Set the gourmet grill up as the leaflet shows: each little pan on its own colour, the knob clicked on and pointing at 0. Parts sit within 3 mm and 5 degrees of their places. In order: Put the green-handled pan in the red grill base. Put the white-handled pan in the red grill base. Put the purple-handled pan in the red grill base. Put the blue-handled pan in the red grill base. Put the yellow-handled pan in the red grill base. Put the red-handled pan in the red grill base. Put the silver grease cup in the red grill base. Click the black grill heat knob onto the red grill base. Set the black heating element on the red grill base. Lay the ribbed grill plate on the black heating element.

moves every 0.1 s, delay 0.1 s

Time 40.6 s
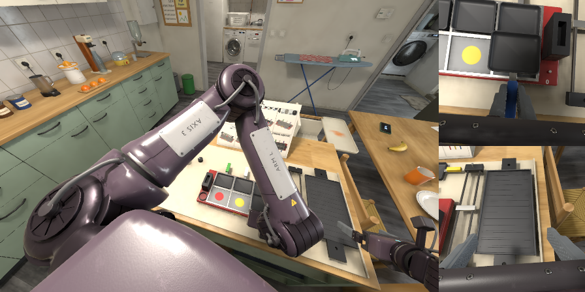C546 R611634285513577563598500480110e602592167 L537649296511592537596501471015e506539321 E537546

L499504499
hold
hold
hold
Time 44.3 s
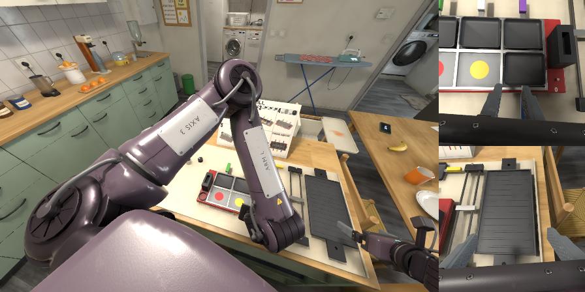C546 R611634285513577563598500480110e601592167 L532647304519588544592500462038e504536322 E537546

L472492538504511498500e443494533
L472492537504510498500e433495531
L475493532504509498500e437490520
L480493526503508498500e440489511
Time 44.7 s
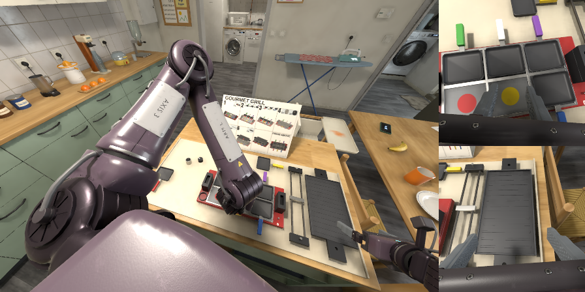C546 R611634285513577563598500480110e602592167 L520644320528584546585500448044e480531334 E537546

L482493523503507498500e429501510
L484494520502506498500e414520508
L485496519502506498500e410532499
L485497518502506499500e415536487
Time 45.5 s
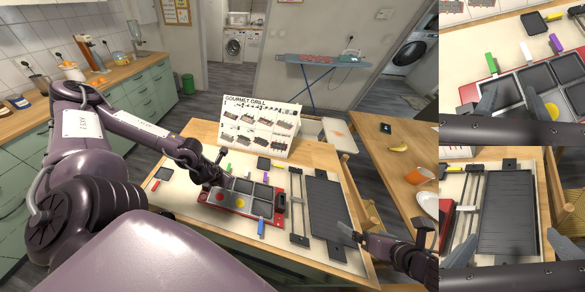C546 R612634285513577563598500480110e602592167 L507639339541580544574499432044e413548329 E537546

L483494522503507498500
L484495519502505498500e476516469
L490497511501503499500
L496500503
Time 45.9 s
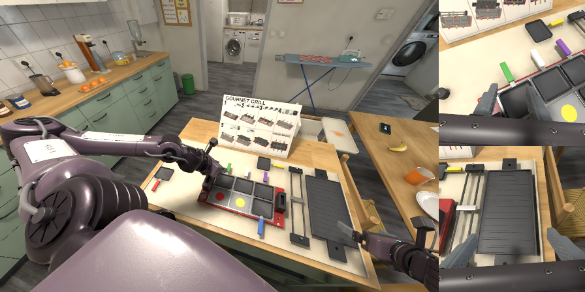C546 R612634285513577563598500480110e602592167 L500637349548577543567499426044e395560310 E537546

L501498501501501500500
L500499499
hold
hold
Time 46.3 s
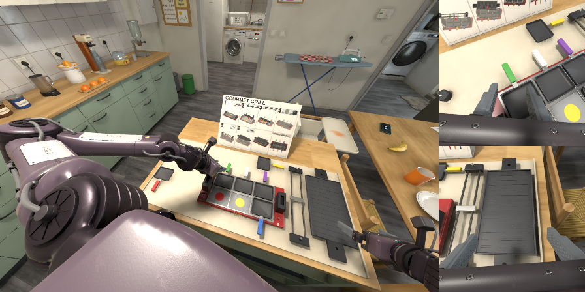C546 R612634285513577563598500480110e602592167 L500637349548577543566500425044e393560309 E537546

B500501506
B500502517
B499503531
B499504543
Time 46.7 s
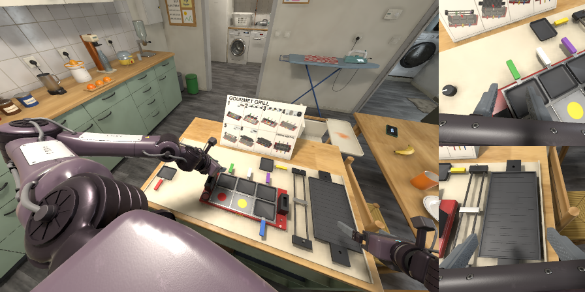C546 R612634285513577563598500480110e601592166 L500637349548577543566500425044e394560310 E537546

B499506554
B498507563
B498508569
B498508571
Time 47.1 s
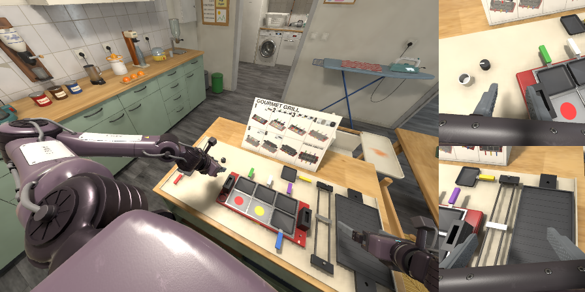C546 R612634285513577563598500480110e601592164 L500637349548577543566500425044e396560311 E537546

B498508571
B498507569
B499506564
B499506556
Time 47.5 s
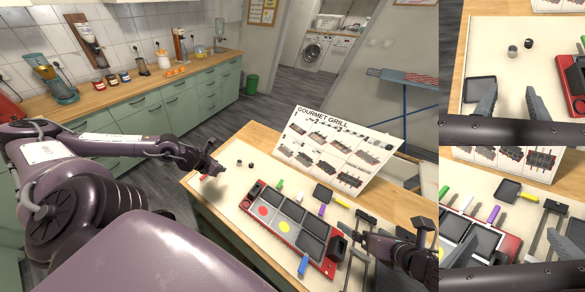C546 R612634285513577563598500480110e601592164 L500637349548577542566500425044e396560311 E537546

B499505545
B499503532
B499502520
hold
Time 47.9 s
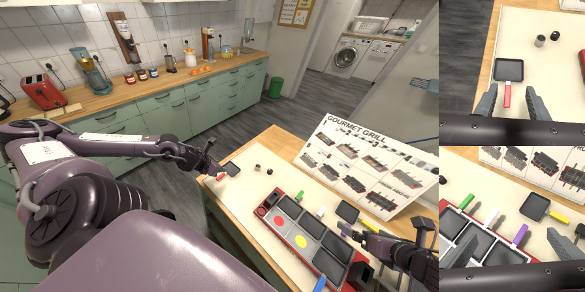C547 R612634285513577563598500480110e602592166 L500637349548576542566500425044e395560309 E537546

hold
hold
hold
hold
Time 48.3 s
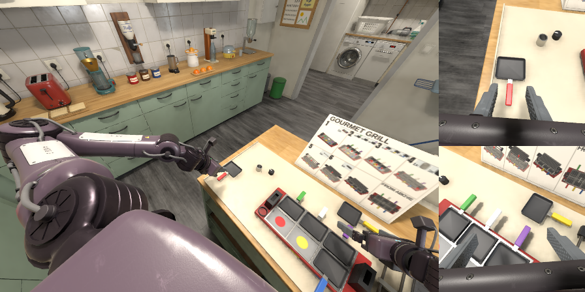C546 R612634285513577563598500480110e602592167 L500637349548577543566500425044e393560309 E537546

hold
E496500
E477500
E446500
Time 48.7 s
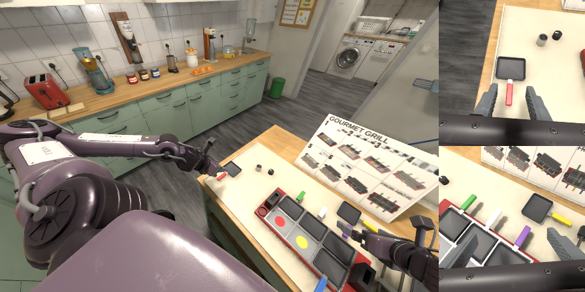C546 R611634286513577563598500481110e603592168 L499637349548577543567500426044e393560307 E536546

E415500
E397500
E399500
E420500
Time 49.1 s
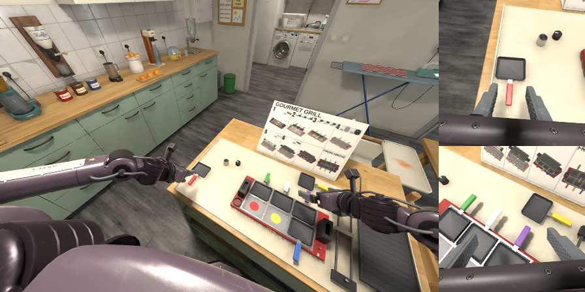C546 R585634322490577563599500516110e618592209 L457637342530577557589500454044e372560265 E516546

E452500
hold
hold
hold
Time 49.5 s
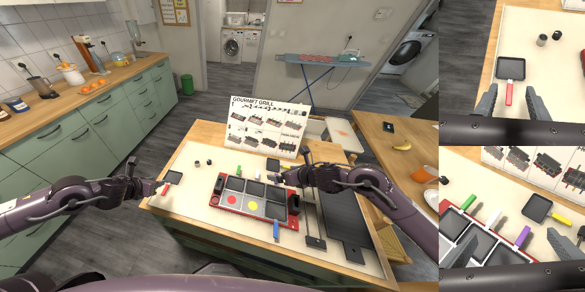C546 R563634339476577560593500537110e620592235 L434637330516577562597500474044e368560237 E503546

hold
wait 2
R508504506499493500460 L500510499
R516508514498485499460 L499522499
R524513521497479498460 L499532500
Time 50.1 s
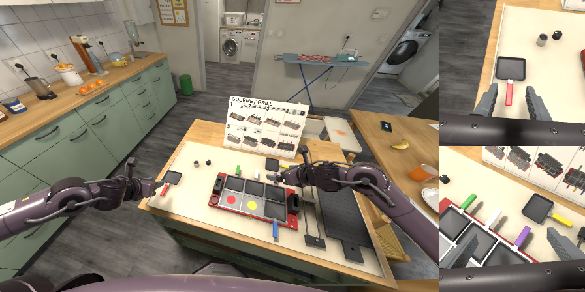C546 R563635340473577558591500542110e620592237 L434639330516576562597500475044e368560238 E503546

R529516525497475498460 L499536500500499500500
R530516525497474498460 L499531499e504498525
R529515523497474497470 L499522498e504502517
R526512520498477497500 L499511498e503502509
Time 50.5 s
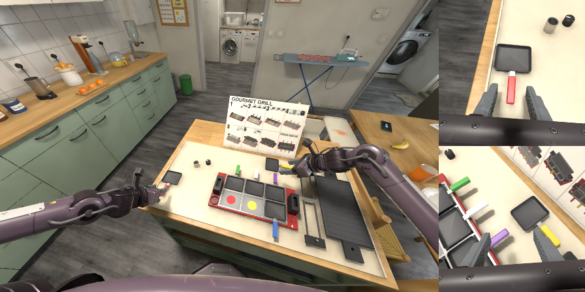C547 R575641351458581542570500571060e618591249 L433653330516577562597500476044e368557248 E503546

R522510517499480497500e487481547 L499503498e501502504
R520510515499482497500e486475548
R517508512499486498500e483478541
R510506508500491498500e486484530
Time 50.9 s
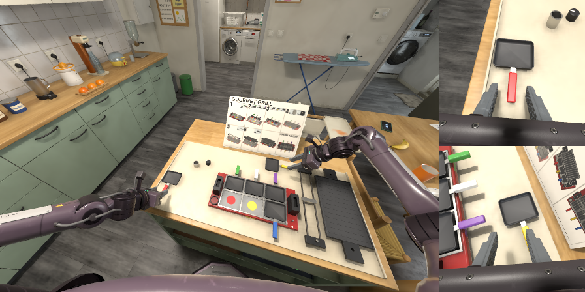C547 R585647359450583524543500590044e612584270 L433657329516577562597500476044e369559250 E503546

R504506505500493498500e489483522
R504505503500494499500e491478521
R504505503500495499500e490477522
R506506504500495498500e487478521
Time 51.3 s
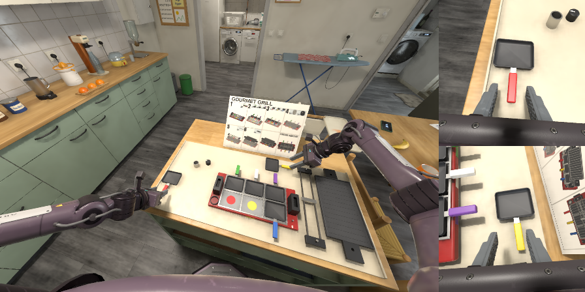C547 R588650362448584517531500595044e608576280 L433656329516577562597500476044e369559249 E503546

R504512504e485489520
R501517503500499499500e483500515
R499513500e487503510
Re494501505
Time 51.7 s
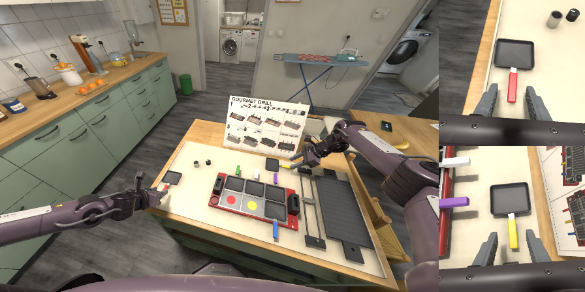C547 R590655365449585514527500596044e603571287 L433656329516577562597500476044e369559249 E503546

R499500497
hold
hold
hold
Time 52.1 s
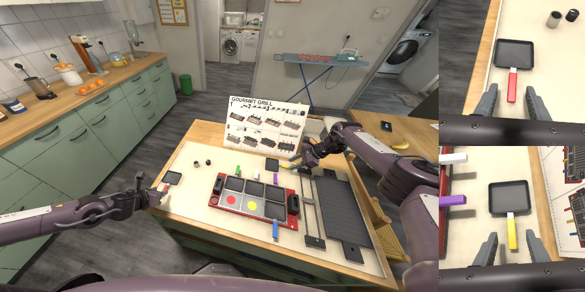C547 R590657365449585514527500596044e602571288 L433657329516577562597500476044e369559249 E503546

R498500497 L501500499
hold
hold
L500499499
